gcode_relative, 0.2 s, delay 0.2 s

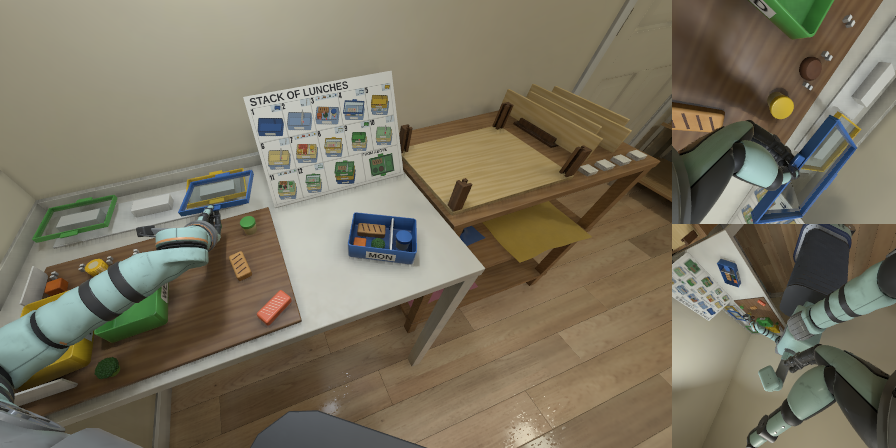R 139 -452 630, 38 83 41, -28 53 -80, 81, tips 13 -10 103, 18 89 104, 3 90 105. L 486 443 114, 92 40 5, -5 -2 100, 0, tips 13 -32 104, 18 -45 104, 5 -43 104. Base. Head 16 42. Camera 135 23 569, 63 21 -75, 28 -96 -3

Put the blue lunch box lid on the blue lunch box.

T2 G91 G1 X2.8 Y-46.5 Z-2.4 A0.1 B0.1 C-2.0 S0.0
T2 M100 (index) 1.2 -1.0 0.8
